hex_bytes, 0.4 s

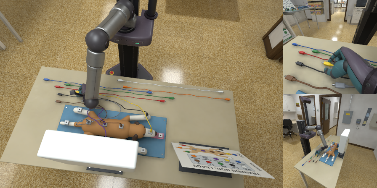R -352 1065 517, -62 78 7, 11 0 99, 12, tips 17 28 125, 15 65 125, 6 44 74, -10 40 66, -21 39 60. Base. Camera 1079, 5 90 44, 100 -5 0

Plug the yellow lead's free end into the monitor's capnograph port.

7FD807802800800800F5880784F7F88037A67FA800800800800800800800800800800800800
